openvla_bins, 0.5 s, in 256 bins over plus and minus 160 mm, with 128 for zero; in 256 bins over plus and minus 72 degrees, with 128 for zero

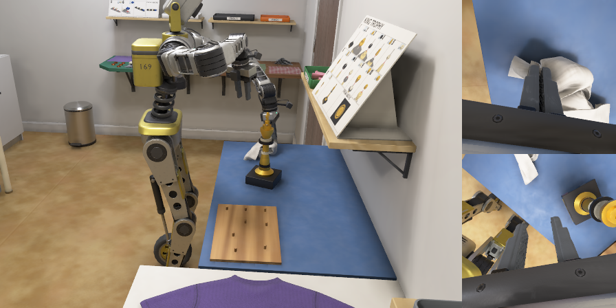R 49 -223 1590, 12 83 55, 77 28 -58, 31. L 193 -80 1872, 17 93 33, -31 37 -87, 3. Base. Camera 751, 2 -91 -41

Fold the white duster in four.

145 169 177 128 153 137 79 116 117 150 130 125 132 0 128 128 128
